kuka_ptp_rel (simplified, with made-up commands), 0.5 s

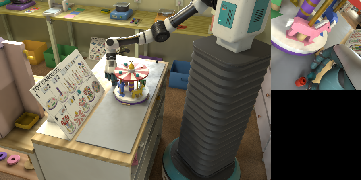R joints 32 31 47 66 -81 -89, 478 -408 825, 2 4 -100, 45 89 4, 28, tips 16 25 125, 24 68 125, 6 68 125, -10 40 66, -21 39 59. Torso joints 449. Base. Camera 986 742 1652, -41 -71 -58, -87 50 0

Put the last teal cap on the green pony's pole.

PTP_REL {A1 0.25, A2 -0.04, A3 -0.63, A4 -0.04, A5 0.11, A6 -0.40}
GRIP(18.2)
SET_thumb({thumb_x -0.6, thumb_y 6.8, thumb_z -0.2})
SET_index({index_x 0.0, index_y -3.2, index_z 1.0})
SET_middle({middle_x 0.0, middle_y -4.2, middle_z -0.1})
